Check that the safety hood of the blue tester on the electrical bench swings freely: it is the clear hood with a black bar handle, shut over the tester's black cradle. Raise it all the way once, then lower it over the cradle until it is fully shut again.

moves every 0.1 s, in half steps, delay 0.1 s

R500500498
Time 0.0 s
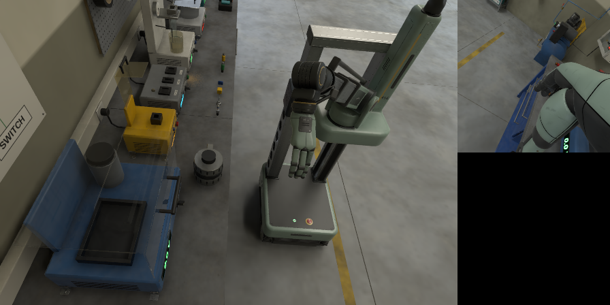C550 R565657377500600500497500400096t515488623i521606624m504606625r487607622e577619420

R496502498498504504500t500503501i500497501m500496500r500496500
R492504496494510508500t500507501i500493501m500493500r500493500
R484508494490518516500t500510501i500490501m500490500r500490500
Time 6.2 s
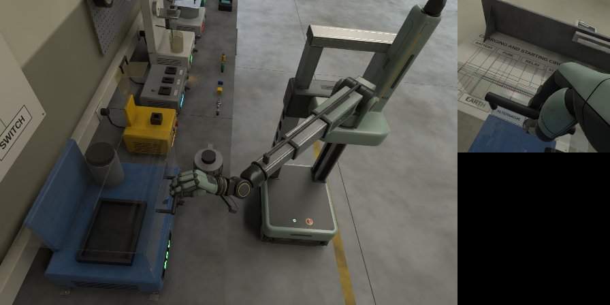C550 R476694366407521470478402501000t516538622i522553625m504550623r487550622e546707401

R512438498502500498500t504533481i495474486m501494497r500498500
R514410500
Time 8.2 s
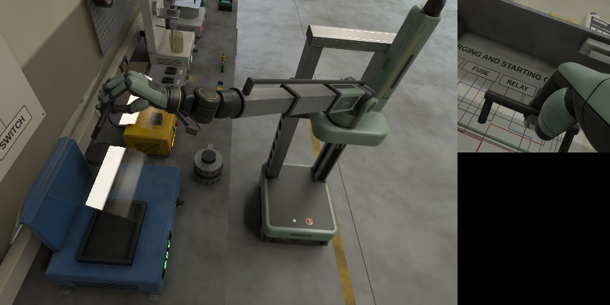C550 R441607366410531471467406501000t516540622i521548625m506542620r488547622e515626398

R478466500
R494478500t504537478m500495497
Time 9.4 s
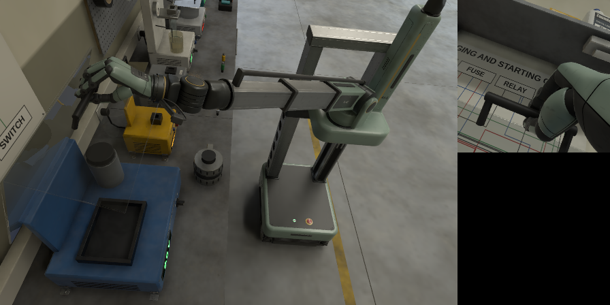C550 R435602366410532471467406501000t516536622i521551625m505542620r488548622e509621398

R512500498t499495500i500507499m499509502r500507500
R516498498t499488501i500516499m499513502r500515501
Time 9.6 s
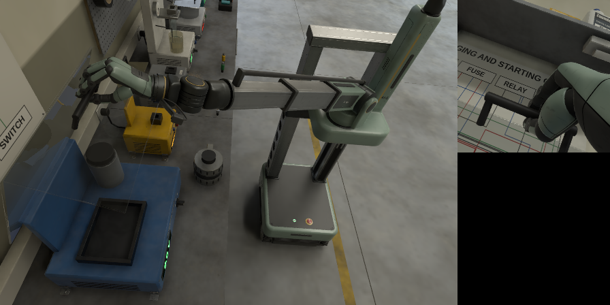C550 R435602366410532470467406501000t516535622i521552625m505545621r488551622e509621398

R530494498t499484501i500517500m499519503r500517501
R544488500t499490502i500511501m500518503r500511499
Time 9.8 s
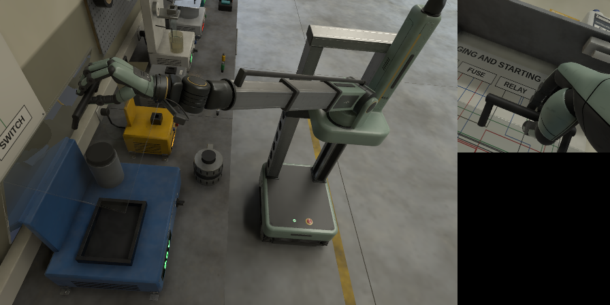C550 R436601366410532470466406501013t515529623i521561624m504553622r487559622e509621398

R572500498500500504500t500497501i500503501m500516502r500506499
R598520498500500510500t500502501m500506502
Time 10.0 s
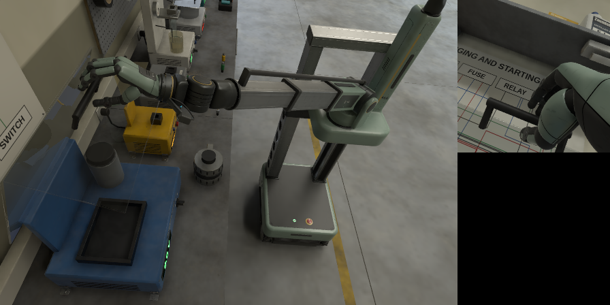C550 R440600366410532471466406501030t515521624i521568625m504565624r488566622e512620398

R616546496500500518500t500503500
R624558496500500526500t500503500m500498500
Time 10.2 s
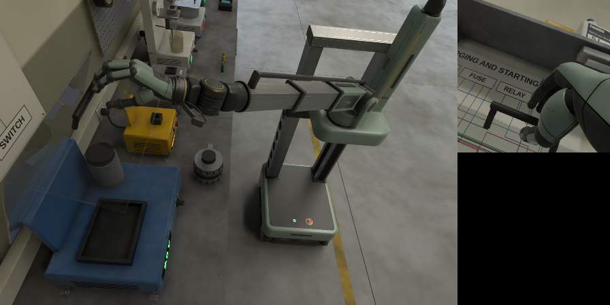C550 R451604366408528471471404501030t515523624i521567625m504569625r487568622e524625398

R618566496502500532500t500503500
R612568496502498534500m500499500
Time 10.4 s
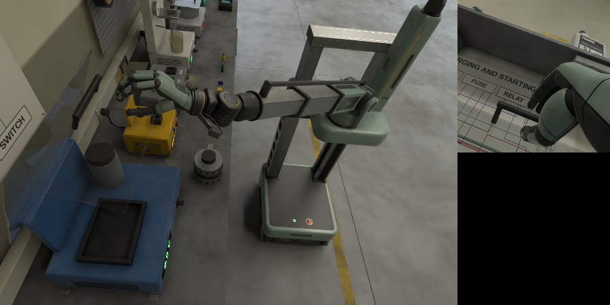C550 R459607366407522471477403501028t515525624i521567625m504568625r487568622e528629399

R592572496502500532500
R572572496500500530500
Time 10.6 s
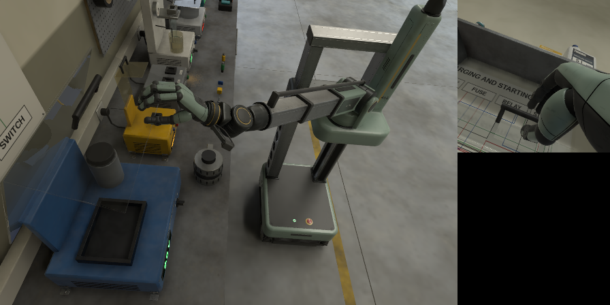C550 R468613366405512471487401500026t515526624i521567625m504568625r487568622e536639399

R542568498500500526500
R514560498500498524500
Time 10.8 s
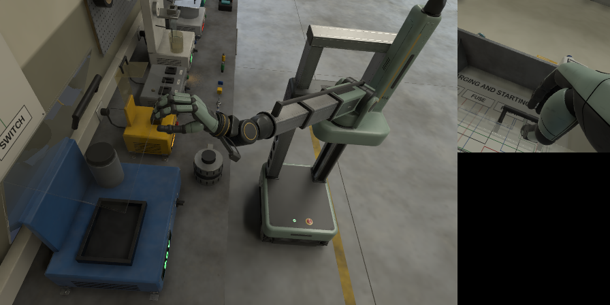C550 R475620366404502471498400500026t515526624i521567625m504567625r487568622e542652400

R486546498500498518500
R466530498500500514500t500501500m500499500r500499500
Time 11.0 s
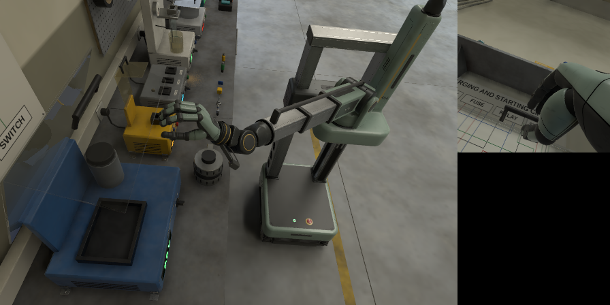C550 R475625366405496470504400500026t515526624i521567625m504567625r487568622e540659400

R452510500t500504500i500496500m500495500r500495500
R446498500t500505500m500495500
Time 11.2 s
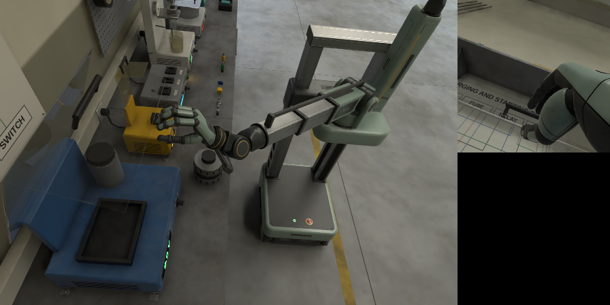C550 R471627366405493471507400500024t515527624i521566625m504566625r487566622e536661400

R450488500t500505500i500495500m500495500r500495500
R458486500t500504500i500495500m500495500r500495500
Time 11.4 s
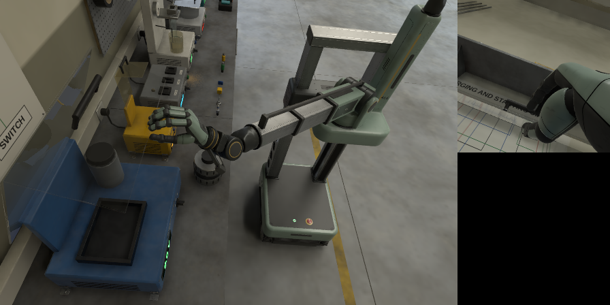C550 R466626366405493471507400500017t515531624i521563625m504562625r487563622e531661399

R474488500t500504500i500495500m500495500r500495500
R488492500t500504500i500495500m500494500r500495500
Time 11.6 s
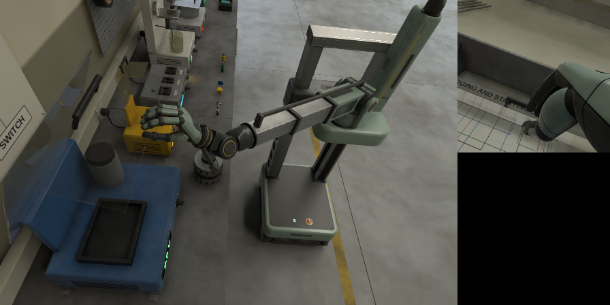C550 R463625366405493471507400500012t515533624i521560625m504559626r487560622e528660399

Rt500504500i500495500m500499500r500499500
Rt500504500i500495500
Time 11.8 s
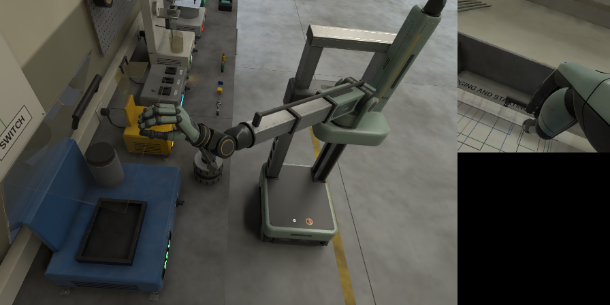C550 R463624366405493471507400500007t515535624i521557625m504557626r487558622e528659399

Rt500504500i500495500
Rt500505500i500499500
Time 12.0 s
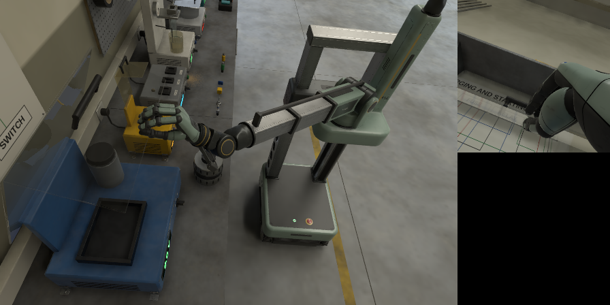C550 R463624366405493471507400500005t515537625i521556626m504558626r487559622e528659399

Rt500505498i500496498m500497499r500498499
R498498498t502522490i499486494m501492497r500496499
R492488498500500496500t505537479i498476488m501487494r501494498
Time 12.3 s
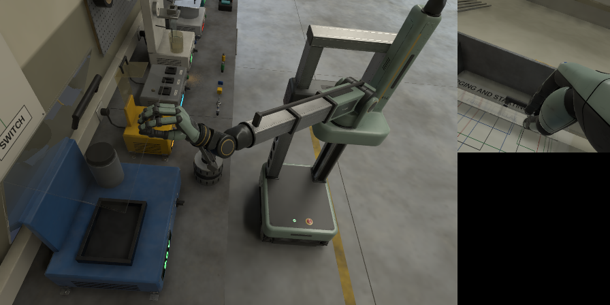C550 R463624366405493471507400500004t515538625i521556626m504558626r487559622e528660399

R482474498500500492500t506542474i498473486m501486493r501494498
R464450500500500482500i498475487r501494498
